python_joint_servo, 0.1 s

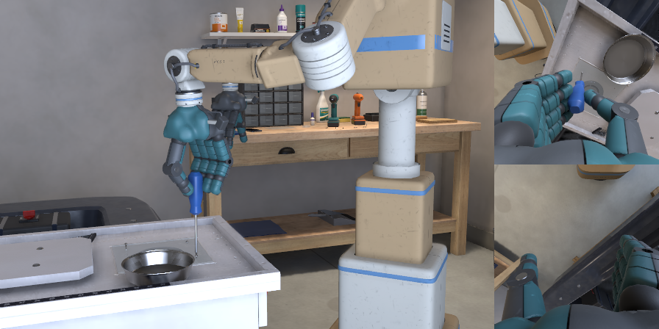R joints 51 12 45 14 -95 -84, 661 -242 187, 0 0 -100, 0 100 0, 156, tips 0 -96 181, 43 93 184, 14 93 184, -14 93 184, -43 93 184. L joints -7 56 105 60 -91 -96, 345 482 178, -1 -8 -100, 29 96 -8, 19, tips 0 27 179, 43 -18 183, 14 -18 183, -14 -19 184, -43 -18 183. Torso joints 687. Camera -327 1503 415, 46 -87 -16, -88 -47 -2
right.servo_j([0.888, 0.205, 0.794, 0.238, -1.656, -1.474])
right.gripper.move(0.156)
right.move_thumb(0.000, -0.096, 0.181)
right.move_index(0.043, 0.093, 0.184)
right.move_middle(0.014, 0.093, 0.184)
right.move_ring(-0.014, 0.093, 0.184)
right.move_little(-0.043, 0.093, 0.184)
left.servo_j([-0.117, 0.980, 1.832, 1.051, -1.595, -1.677])
left.gripper.move(0.019)
left.move_thumb(0.000, 0.027, 0.179)
left.move_index(0.043, -0.018, 0.183)
left.move_middle(0.014, -0.018, 0.183)
left.move_ring(-0.014, -0.019, 0.184)
left.move_little(-0.043, -0.018, 0.183)
torso.move(0.687)

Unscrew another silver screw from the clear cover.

right.servo_j([0.888, 0.205, 0.796, 0.238, -1.658, -1.473])
left.servo_j([-0.147, 0.979, 1.847, 1.034, -1.538, -1.176])
left.gripper.move(0.005)
left.move_thumb(0.000, 0.006, 0.171)
left.move_index(0.043, -0.009, 0.180)
left.move_middle(0.014, -0.009, 0.180)
left.move_ring(-0.014, -0.009, 0.180)
left.move_little(-0.043, -0.009, 0.180)
